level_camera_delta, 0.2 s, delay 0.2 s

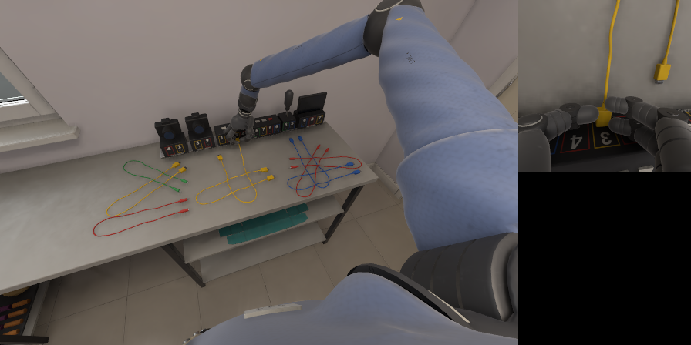R -111 671 791, -25 96 9, -92 -21 -34, 10, tips 0 -19 159, 15 9 161, -15 17 160. Base. Head -19 49. Camera 711, 0 76 65, 100 0 0

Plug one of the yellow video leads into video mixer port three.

R499500501500500500516t500494499i500513499m500506500 B500500500
